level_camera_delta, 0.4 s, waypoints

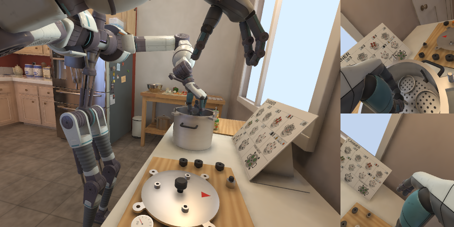R 134 -55 440, -1 100 0, 100 1 -9, 119, tips 21 -14 152, 34 129 154, 9 130 155. L 146 197 828, 1 100 -1, -79 1 61, 5, tips 22 -40 153, 25 -74 155, 9 -56 78. Base. Camera 1213, 2 24 97, 100 -8 0

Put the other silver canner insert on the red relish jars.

R500500500t500500500m499500500 L499502500500500500495t503485496i502515495m500500500 B500500500
